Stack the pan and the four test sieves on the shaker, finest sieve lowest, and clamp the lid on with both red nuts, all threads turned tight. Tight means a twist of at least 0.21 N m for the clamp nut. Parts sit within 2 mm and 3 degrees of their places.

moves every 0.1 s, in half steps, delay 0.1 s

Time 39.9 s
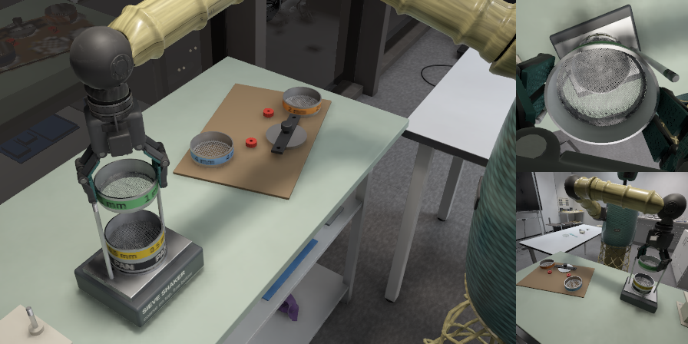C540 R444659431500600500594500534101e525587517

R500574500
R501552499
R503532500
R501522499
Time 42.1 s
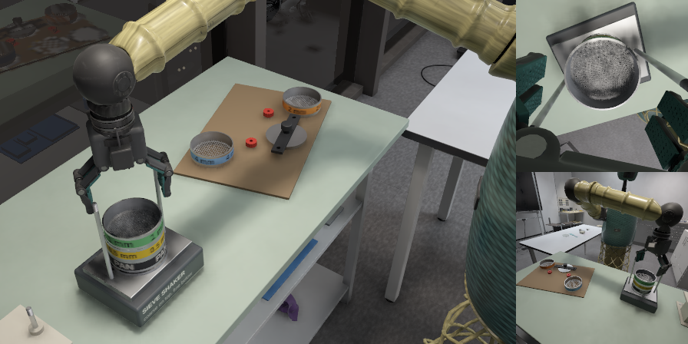C540 R443660431500600500594500534112e525588517

R510400519
R521416538
R537446564
R547476583
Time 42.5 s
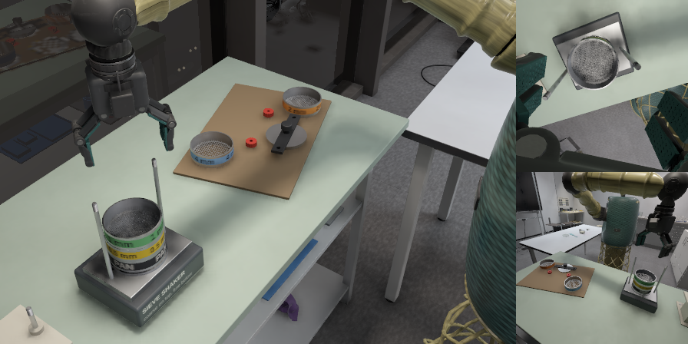C540 R447640437500600500594500534112e530578520

R550500591
R550514594
R551522593
R551526590
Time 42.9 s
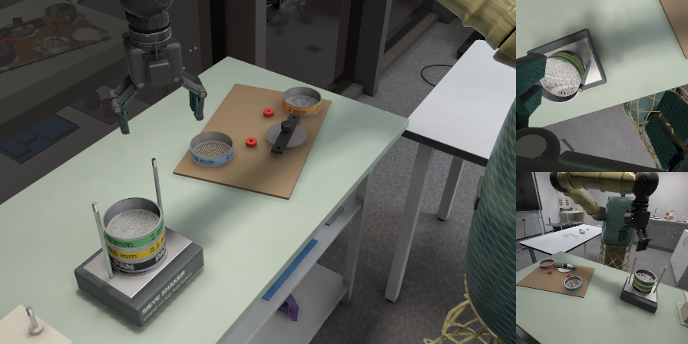C540 R458640457499600500594501534112e542577538

R551530590
R550532588
R550532588
R551532587
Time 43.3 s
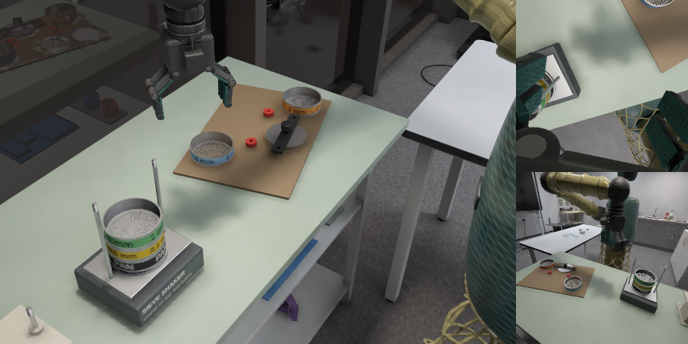C540 R469647476499600500594501534112e555580556

R551532587
R548532587
R548532587
R548532587e571532556
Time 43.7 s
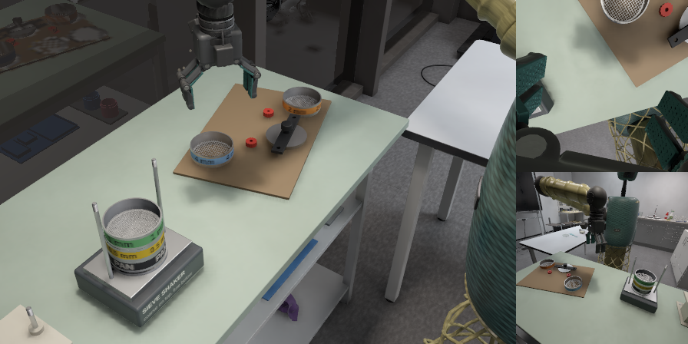C540 R480654496499600500594501534112e570584570

R550530586
R550532586
R548532587
R548532587
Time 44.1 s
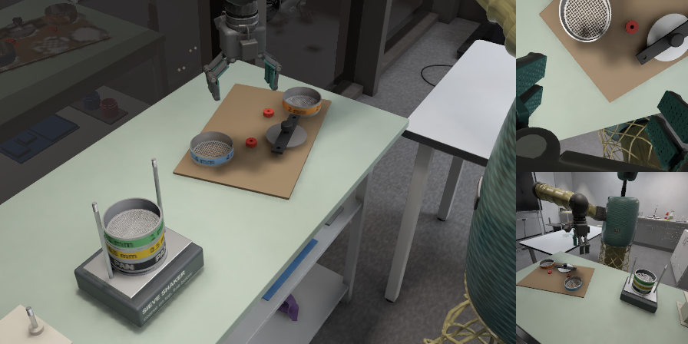C540 R491661515499600500594501534112e586591582

R548530587
R551532587e579536535
R550532586e579538532
R550532586e579534527
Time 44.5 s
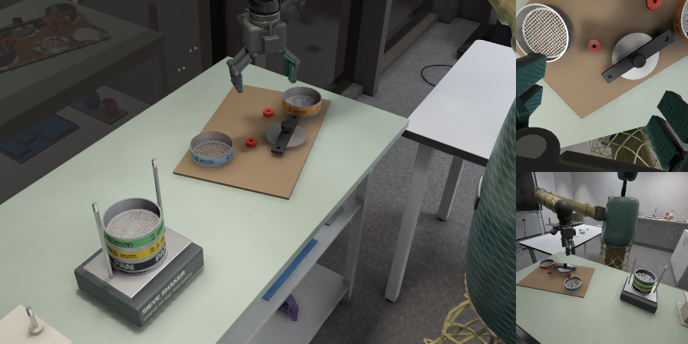C540 R502668534500600500594501534112e604598591

R550532586e577534522
R550532586
R548532587
R548532587
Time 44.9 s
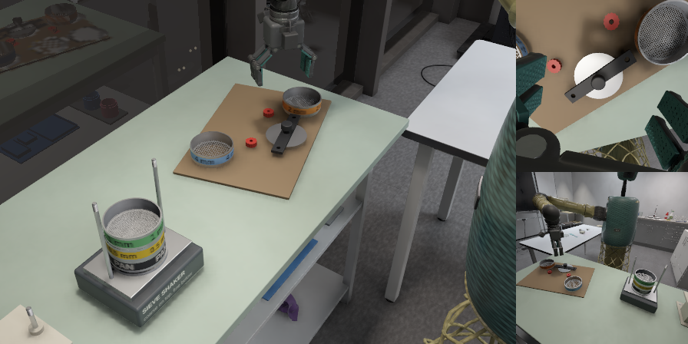C540 R512676553500600500594500534112e622606596

R550532586500500500500
R547538580
R540556570
R529566553
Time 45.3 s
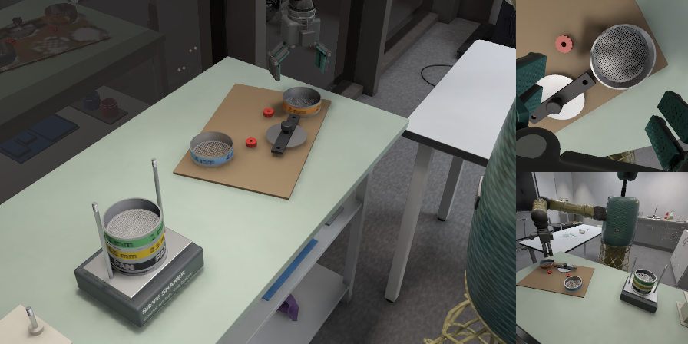C540 R523684572499600499594501534112e638612598

R515560527
R506542509
R501520501
hold
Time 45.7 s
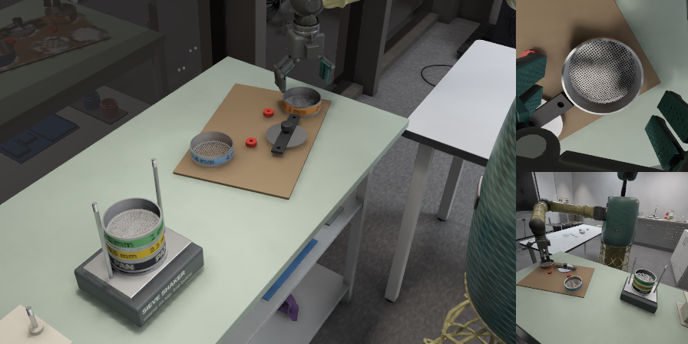C540 R526696578500600500594500534112e642617598

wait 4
R500498497
hold
hold
R499514499
R499532499
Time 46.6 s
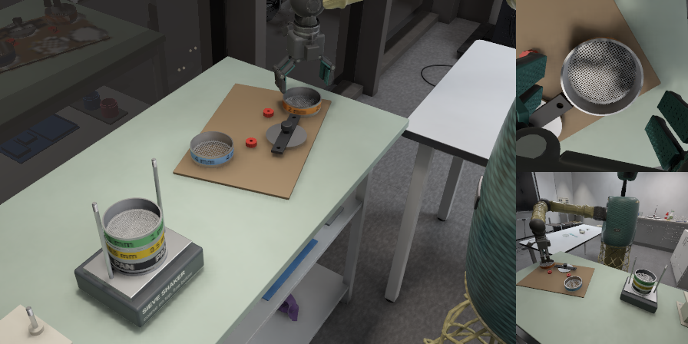C540 R526696578500600500594500534112e642617598

R500542497e493516501
R501542499
R501538499
R500528500
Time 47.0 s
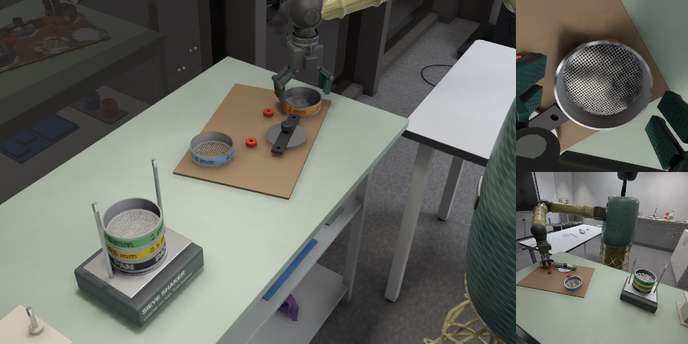C540 R526704577500600500594500534112e641619599

R500514497
R500504497
hold
R501498499500500500483
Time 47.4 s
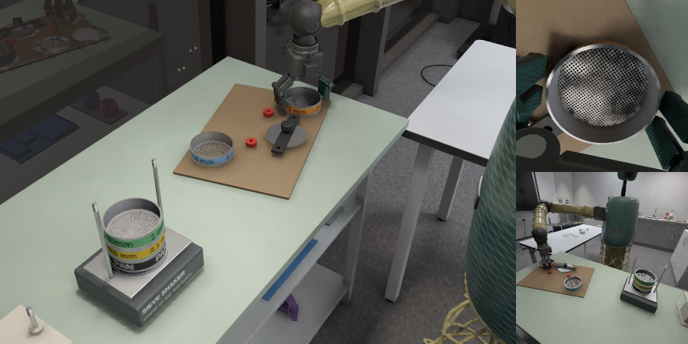C540 R526708577500600500594500534112e640620599

hold
hold
R499500499
hold
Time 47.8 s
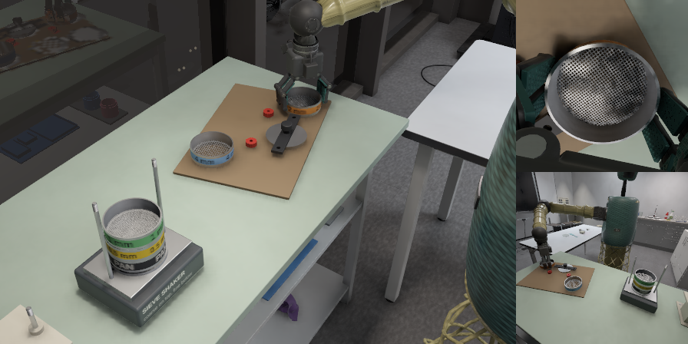C540 R526708577500600500594500534101e640620599

R499500499500500500492
hold
hold
R500478500
R499454499
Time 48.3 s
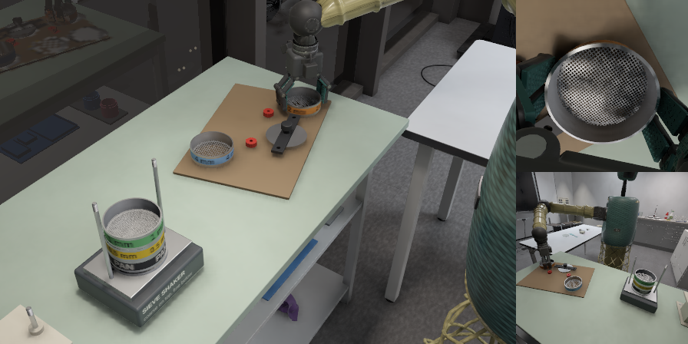C540 R526708577500600500594500534101e640620599

R496424490
R490406479
R477408459
R464420437
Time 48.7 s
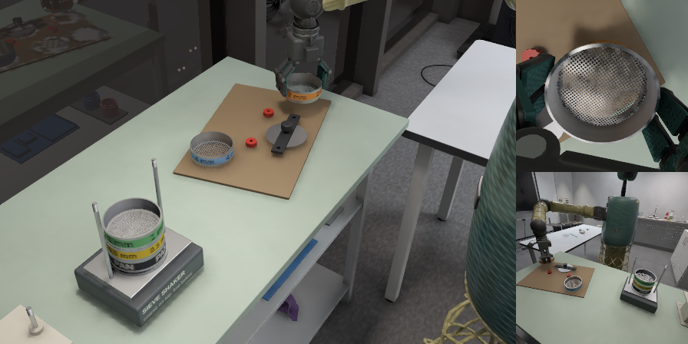C540 R525694576499600500594501534101e641616598

R454440419e436470495
R449456410e425472492
R448464406e418468488
R449462407e421466485
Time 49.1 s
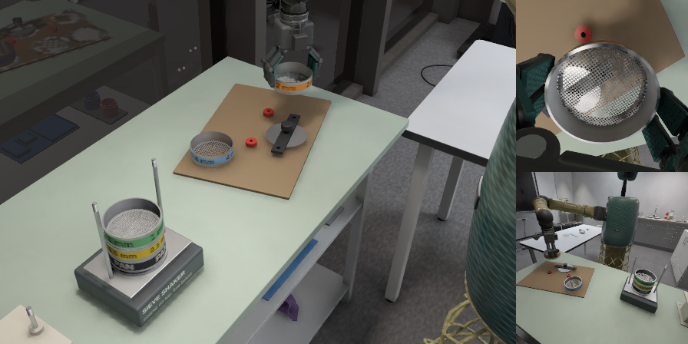C540 R516680559500600500594500534101e629609597

R449462407e417466480
R449464407e417466478
R449466407e416468473
R448466406e413468468
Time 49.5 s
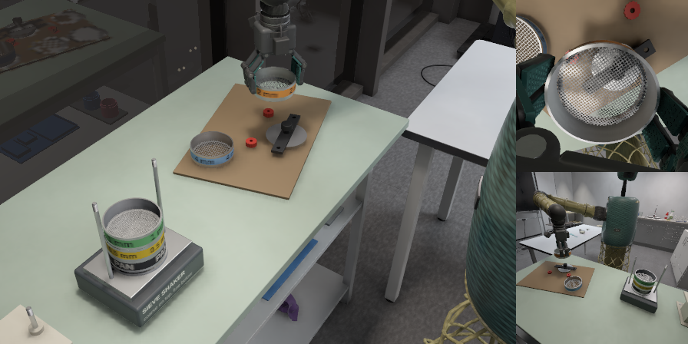C540 R505672539500600500594500534101e611602593

R449466407500500500500e416468465
R449464407e417466461
R449464407e416470456
R449466407
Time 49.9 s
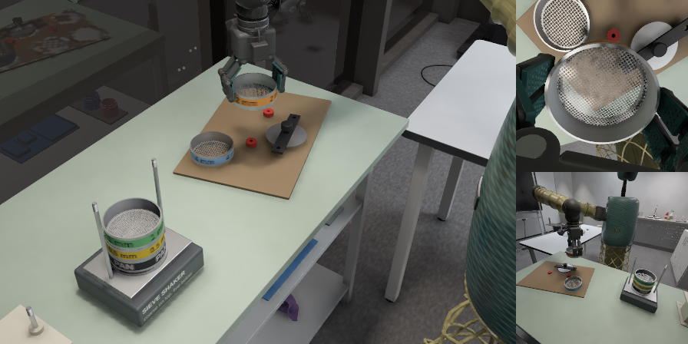C540 R493665519500600500594500534101e592594585

R449466407
R449464407
R449464407
R449464407
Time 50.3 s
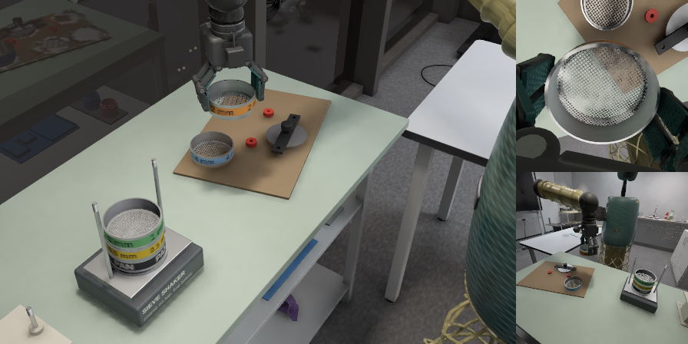C540 R482658499500600500594500534101e574587574

R449464407
R447466409e430482434
R449468407e432486433
R449470407
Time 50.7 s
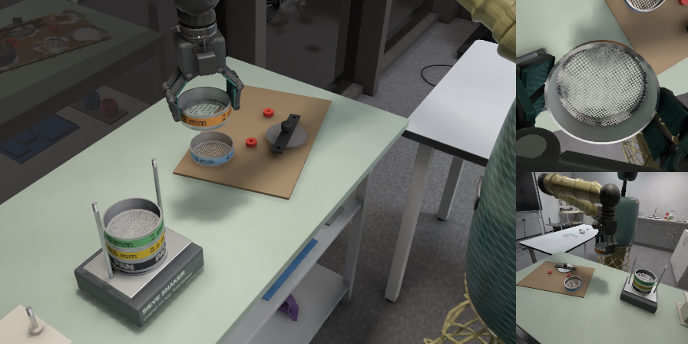C540 R471650479501600500594499534101e558582559

R448472406
R448476406
R446482405
R448490403
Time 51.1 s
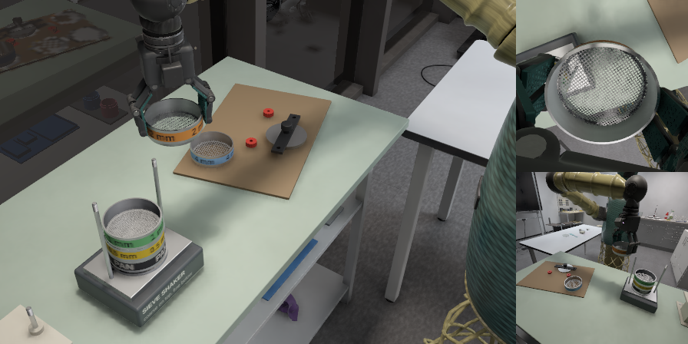C540 R459644458501600500594499534101e544579542

R448496403
R449500407
R460508427
R472514452
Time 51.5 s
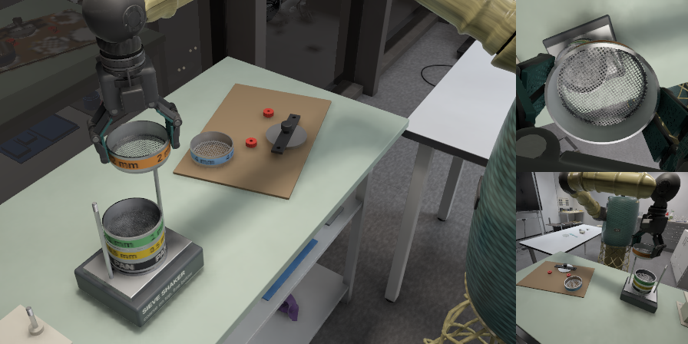C540 R448643438501600500594499534101e531579523

R486510480
R496502496
hold
hold
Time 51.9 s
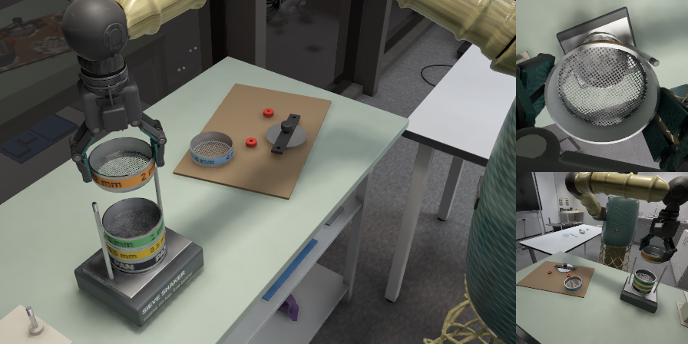C540 R444645431500600500594500534101e527580516

hold
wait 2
R501500501
R501500501
hold
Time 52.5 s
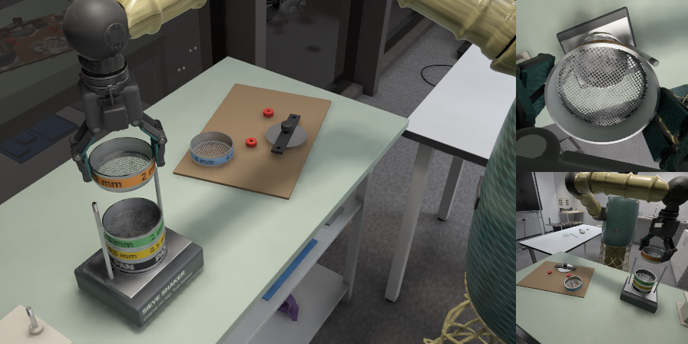C540 R444645431500600500594500534101e527580516

hold
R501522499
R500548497
R499578499
R500594500
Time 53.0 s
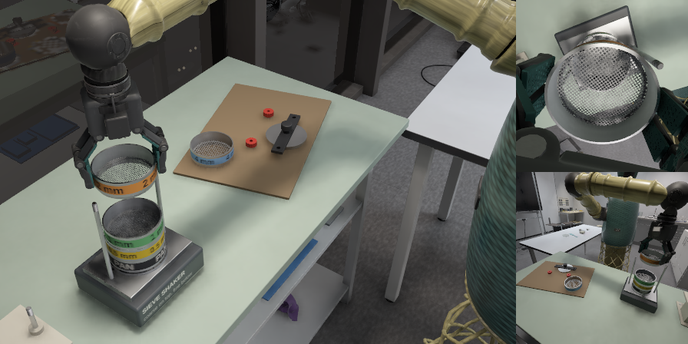C540 R444650431500600500594500534101e527583517

R503586500
R501566499
R500542500
R501526499
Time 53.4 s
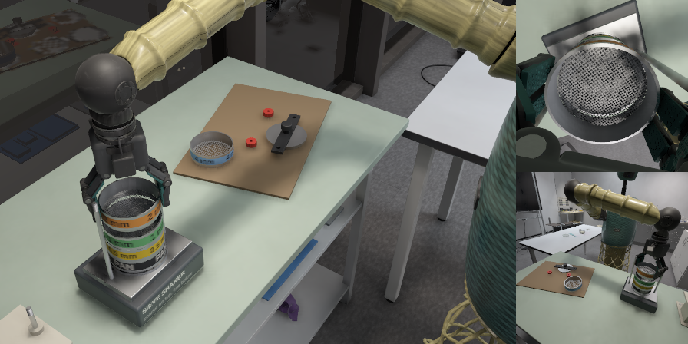C540 R444668431500600500594500534101e524591518

R500512500
hold
hold
R500502500500500500511
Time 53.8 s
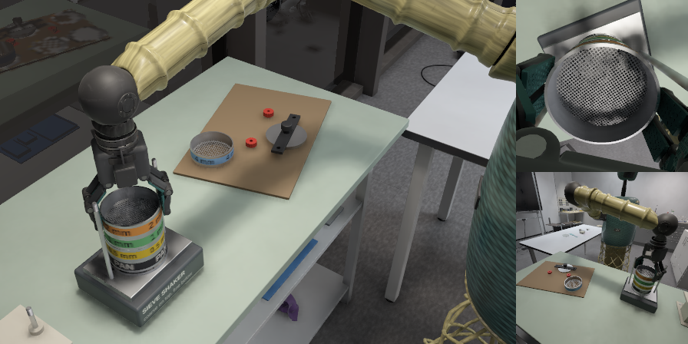C540 R444671431500600500594500534101e523593518

hold
hold
hold
R501490499
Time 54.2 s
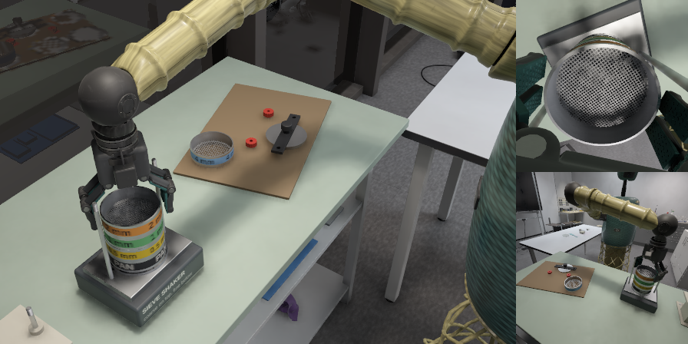C540 R444672431500600500594500534112e523593518

R501472499
R500444500
R500418500
R503404506
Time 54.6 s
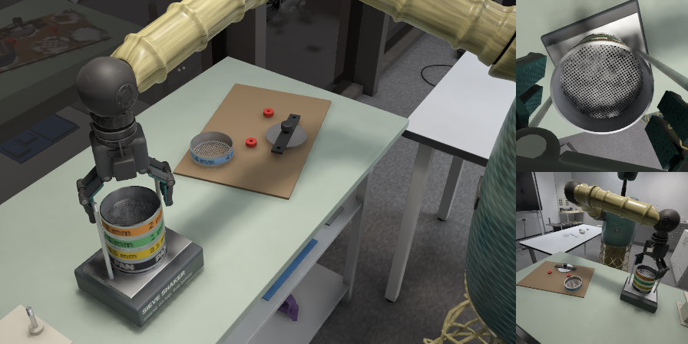C540 R444666431500600500594500534112e524590518

R504402516
R511418537
R517444567
R526472589
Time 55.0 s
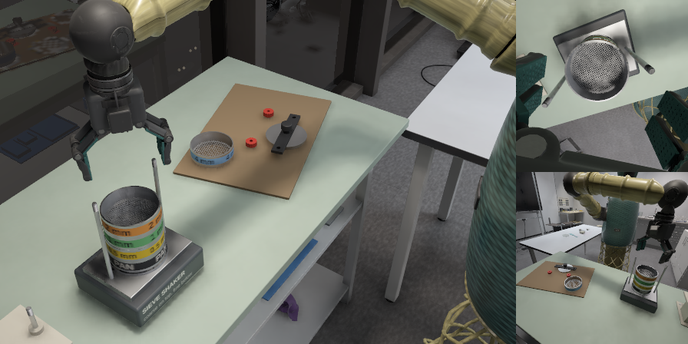C540 R445645435500600500594500534112e529581520

R528492598
R528506598
R527514597501500499500
R527520597
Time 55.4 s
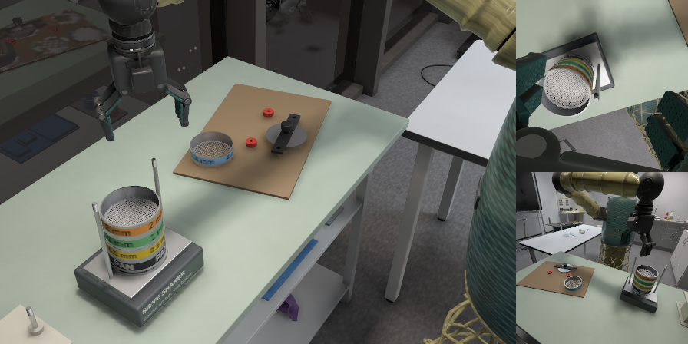C540 R451642455499600499594501534112e539579537

R527526597
R527532594
R524540591
R524548588
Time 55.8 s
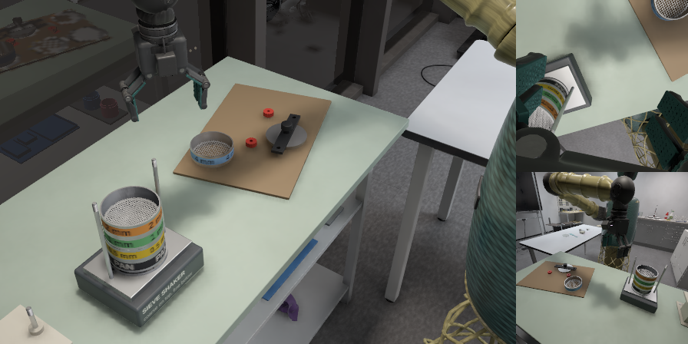C540 R457648476499600500594501534112e550582552

R523552584
R523556581
R523560578
R523564575
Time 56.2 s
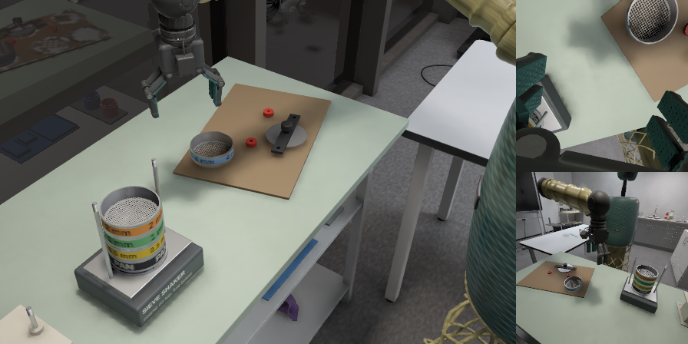C540 R462660495500600500594500534112e559589564

R522564577e539542543
R522564574
R522566574500500500500
R519570568
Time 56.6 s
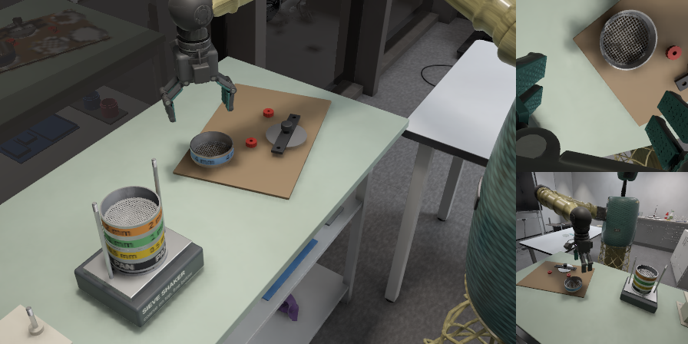C540 R467674512500600500594500534112e568597573

R516582554
R509578535
R505564517
R501536504
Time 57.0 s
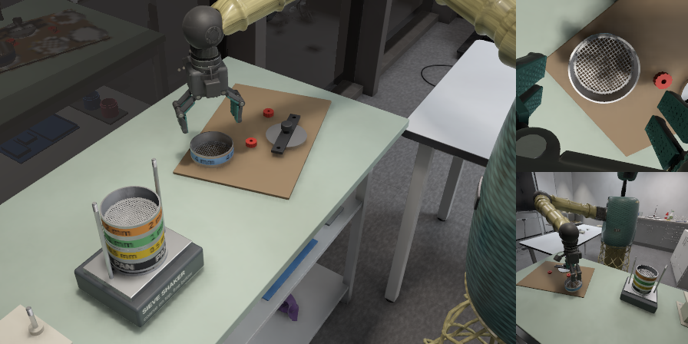C540 R470691524500600500594500534112e573605579

R501516499
hold
hold
hold
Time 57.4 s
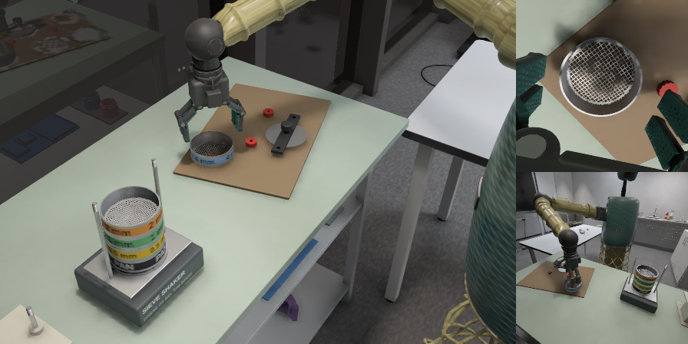C540 R470696525500600500594500534112e573607579

hold
hold
R500498497
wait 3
R500516500
R499532499
R499542499
